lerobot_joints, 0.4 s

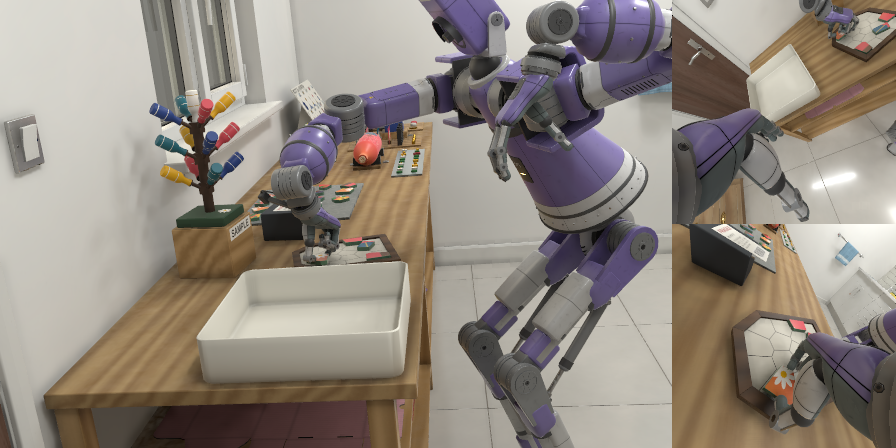R joints 120 3 -110 58 106 -102 -166, 523 -42 21, 7 6 -100, -77 -64 -9, 26, tips 16 19 107, 16 76 107, 6 45 62, -10 43 56. L joints 101 134 -43 134 116 -80 -4, 231 412 285, -27 18 -94, -94 16 30, 96, tips 15 12 123, 21 -106 124, 4 -106 125, -12 -107 122. Torso joints 318. Base. Camera 858 1548 560, -22 -94 -27, -96 26 -11
{"right_j1.pos": 120.2, "right_j2.pos": 3.1, "right_j3.pos": -109.9, "right_j4.pos": 58.2, "right_j5.pos": 105.8, "right_j6.pos": -101.8, "right_j7.pos": -165.8, "right_grip.pos": 28, "right_thumb_x.pos": 15.8, "right_thumb_y.pos": 19.0, "right_thumb_z.pos": 107.0, "right_index_x.pos": 16.2, "right_index_y.pos": 75.6, "right_index_z.pos": 107.4, "right_middle_x.pos": 6.2, "right_middle_y.pos": 45.3, "right_middle_z.pos": 62.4, "right_ring_x.pos": -10.3, "right_ring_y.pos": 42.8, "right_ring_z.pos": 55.6, "left_j1.pos": 100.6, "left_j2.pos": 133.8, "left_j3.pos": -42.8, "left_j4.pos": 134.2, "left_j5.pos": 116.3, "left_j6.pos": -79.5, "left_j7.pos": -3.8, "left_grip.pos": 100, "left_thumb_x.pos": 15.1, "left_thumb_y.pos": 12.0, "left_thumb_z.pos": 123.1, "left_index_x.pos": 21.1, "left_index_y.pos": -105.7, "left_index_z.pos": 124.2, "left_middle_x.pos": 4.0, "left_middle_y.pos": -106.2, "left_middle_z.pos": 125.3, "left_ring_x.pos": -12.5, "left_ring_y.pos": -106.9, "left_ring_z.pos": 121.5, "t1.pos": 318.0, "forward.pos": 0.0, "left.pos": 0.0, "turn_left.pos": 0.0}

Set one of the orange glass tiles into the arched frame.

{"right_j1.pos": 119.6, "right_j2.pos": 2.9, "right_j3.pos": -110.0, "right_j4.pos": 57.7, "right_j5.pos": 105.4, "right_j6.pos": -101.5, "right_j7.pos": -166.0, "right_grip.pos": 11, "right_thumb_x.pos": 15.8, "right_thumb_y.pos": 28.9, "right_thumb_z.pos": 104.0, "right_index_x.pos": 17.4, "right_index_y.pos": 65.4, "right_index_z.pos": 104.3, "right_middle_x.pos": 6.2, "right_middle_y.pos": 45.3, "right_middle_z.pos": 62.3, "right_ring_x.pos": -10.2, "right_ring_y.pos": 42.0, "right_ring_z.pos": 56.0, "left_j1.pos": 100.7, "left_j2.pos": 133.8, "left_j3.pos": -42.8, "left_j4.pos": 134.2, "left_j5.pos": 116.3, "left_j6.pos": -79.5, "left_j7.pos": -3.8, "left_grip.pos": 100, "left_thumb_x.pos": 15.1, "left_thumb_y.pos": 12.0, "left_thumb_z.pos": 123.1, "left_index_x.pos": 21.1, "left_index_y.pos": -105.7, "left_index_z.pos": 124.2, "left_middle_x.pos": 4.0, "left_middle_y.pos": -106.2, "left_middle_z.pos": 125.3, "left_ring_x.pos": -12.5, "left_ring_y.pos": -106.9, "left_ring_z.pos": 121.5, "t1.pos": 318.0, "forward.pos": 0.0, "left.pos": -0.2, "turn_left.pos": 0.0}
